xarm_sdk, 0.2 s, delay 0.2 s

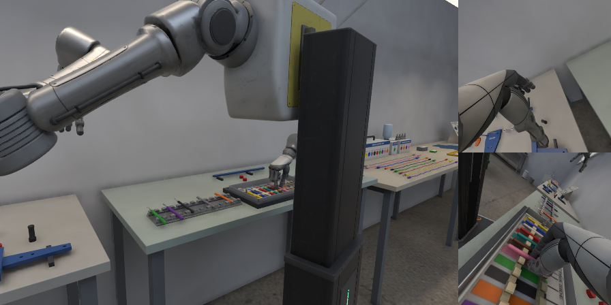R 270 -429 878, 1 8 -100, 28 96 8, 0, tips 17 39 134, 18 62 136, 7 48 72, -11 45 64. L 500 336 1175, 0 0 -100, -100 0 0, 104, tips 9 10 133, 25 -112 135, 6 -113 135, -11 -113 131. Base. Camera -341 658 1261, 63 -75 -18, -77 -64 2
right.set_servo_cartesian([269.7, -429.0, 877.7, 175.6, -0.5, 163.6])
right.set_gripper_position(0)
right.move_thumb(16.7, 39.1, 134.2)
right.move_index(17.6, 61.6, 135.6)
right.move_middle(7.1, 48.1, 71.8)
right.move_ring(-10.7, 45.3, 63.5)
left.set_servo_cartesian([500.4, 335.6, 1174.8, 179.9, 0.0, -90.0])
left.set_gripper_position(850)
left.move_thumb(8.8, 9.9, 133.1)
left.move_index(24.9, -112.5, 134.8)
left.move_middle(6.5, -112.6, 135.3)
left.move_ring(-11.4, -113.3, 131.3)
base.move(0.0, 0.0, 0.0)

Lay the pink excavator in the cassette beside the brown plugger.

right.set_servo_cartesian([270.3, -429.0, 878.0, 175.7, -0.4, 163.6])
right.set_gripper_position(18)
right.move_thumb(16.5, 37.2, 134.5)
right.move_index(17.5, 62.5, 135.5)
right.move_middle(7.1, 48.1, 71.7)
right.move_ring(-10.6, 45.4, 63.4)
left.set_servo_cartesian([500.5, 335.8, 1174.7, 179.9, -0.1, -90.0])
base.move(-0.1, 0.0, 0.0)
